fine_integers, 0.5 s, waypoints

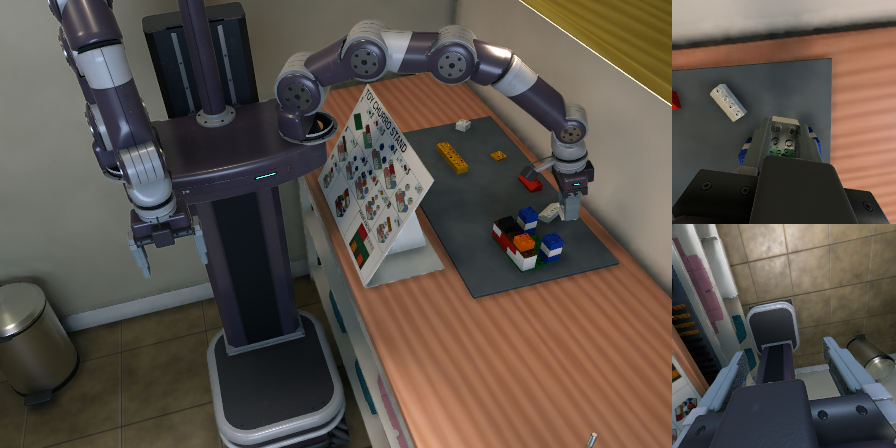R 323 -134 224, 0 0 -100, 0 -100 0, 94. L 324 705 111, 6 18 -98, 96 -29 1, 30. Base. Camera 1152 -14 975, -73 17 -66, 27 96 -6
32280,-13444,22366,31395,2,-36,9400,32417,70537,11097,-24264,-18069,-2332,3032,0,0,0

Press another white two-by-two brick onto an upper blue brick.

32283,-13445,22370,31402,0,-29,9400,35846,65998,11766,-21219,-21473,-1944,0,-4,-8,0
